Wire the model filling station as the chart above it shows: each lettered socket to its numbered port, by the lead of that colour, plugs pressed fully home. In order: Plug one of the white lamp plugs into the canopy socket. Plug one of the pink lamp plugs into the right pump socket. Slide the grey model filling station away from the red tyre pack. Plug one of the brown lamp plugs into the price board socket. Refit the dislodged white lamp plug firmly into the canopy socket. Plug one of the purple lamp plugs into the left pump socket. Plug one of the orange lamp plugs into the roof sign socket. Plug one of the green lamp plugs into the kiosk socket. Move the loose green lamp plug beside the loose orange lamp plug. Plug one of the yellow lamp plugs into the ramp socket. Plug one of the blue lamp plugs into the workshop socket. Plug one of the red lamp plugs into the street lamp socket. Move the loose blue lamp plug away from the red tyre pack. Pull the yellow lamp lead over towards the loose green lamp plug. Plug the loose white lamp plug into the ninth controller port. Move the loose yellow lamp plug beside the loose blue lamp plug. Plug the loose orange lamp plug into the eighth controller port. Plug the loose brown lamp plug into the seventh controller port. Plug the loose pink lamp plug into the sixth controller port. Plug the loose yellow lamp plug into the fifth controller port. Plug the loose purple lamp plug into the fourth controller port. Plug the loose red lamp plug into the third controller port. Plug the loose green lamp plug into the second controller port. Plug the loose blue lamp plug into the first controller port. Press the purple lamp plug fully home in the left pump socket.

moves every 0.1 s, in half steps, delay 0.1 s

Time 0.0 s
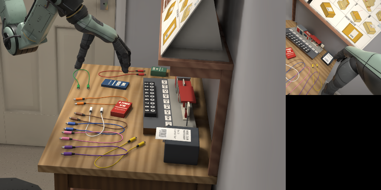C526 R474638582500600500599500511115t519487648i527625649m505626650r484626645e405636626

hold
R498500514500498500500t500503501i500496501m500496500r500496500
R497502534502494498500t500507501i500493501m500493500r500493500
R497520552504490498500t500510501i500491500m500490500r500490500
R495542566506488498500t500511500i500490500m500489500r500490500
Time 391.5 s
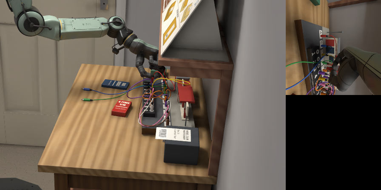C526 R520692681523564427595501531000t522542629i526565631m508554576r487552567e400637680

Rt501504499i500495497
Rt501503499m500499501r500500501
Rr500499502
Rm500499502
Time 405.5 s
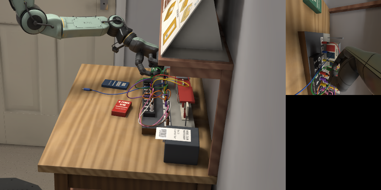C526 R519691689524564427595500531000t522540629i525564632m508554575r486552567e401636683

Rm500500502
Rm500500503r501499502
R500504500
R498516500
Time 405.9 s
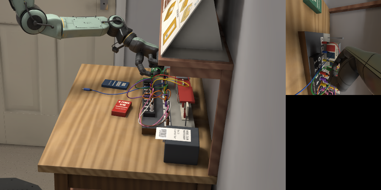C526 R519691689524564427595500531000t523540629i525563632m508554578r486551569e401636683

R498522502
R498520502
R498514498
R498508492
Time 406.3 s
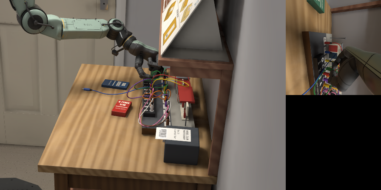C526 R519695689524564427595500531000t523540629i525563632m508554578r487551569e402636683

R498504488
R498500486
R500498490
R502494502
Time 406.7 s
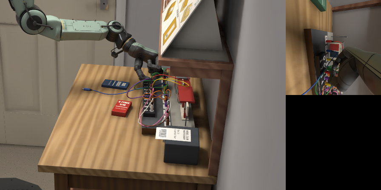C526 R519696687524564427595500531000t523540629i525563632m508554578r487551569e401636682

R504490512
R504486514
R504486512
R502492506
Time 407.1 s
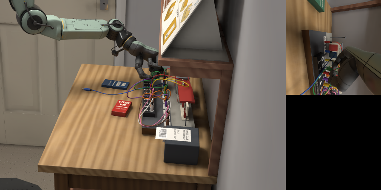C526 R519694688524564427595500531000t523540629i525563632m508554578r487551569e401636682

hold
hold
R500506498
R500514496
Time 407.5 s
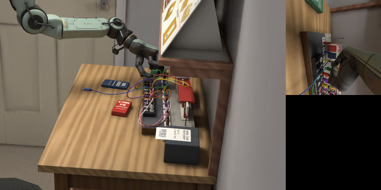C526 R520693689524564427595500531000t523540629i525563632m508554578r487551569e402636683

R500516496t500504499m500499501r500500501
R500514500
R500510502m500499502r500499502
R500504502t500503498i501496497
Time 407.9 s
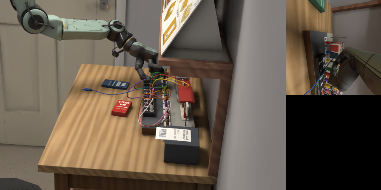C526 R520697689524564427595500531000t522540630i525563632m508553579r487551570e403636683

R498502502
R498502504m500500501
R498502504
R500502506
